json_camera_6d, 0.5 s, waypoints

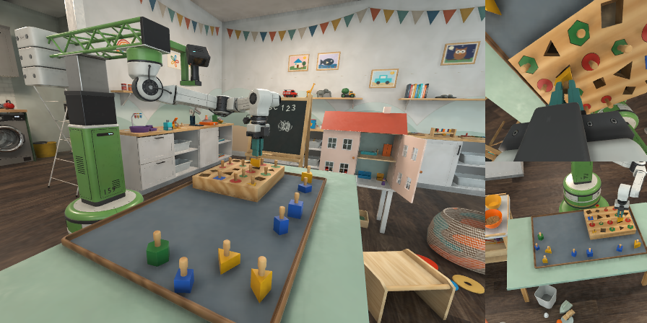R 63 -37 930, -3 97 24, -70 15 -70, 12. Base. Camera 1050, 3 -97 -24
{"arm": {"position": [0.063, -0.037, 0.930], "rotation": [0.716, 0.189, -0.672, -0.698, 0.154, -0.700], "gripper": 0.012}, "base": [0.000, 0.000, 0.000]}

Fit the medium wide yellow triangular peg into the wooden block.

{"arm": {"position": [0.062, -0.027, 0.932], "rotation": [0.716, 0.189, -0.672, -0.698, 0.154, -0.700], "gripper": 0.000}, "base": [0.000, 0.000, 0.000]}
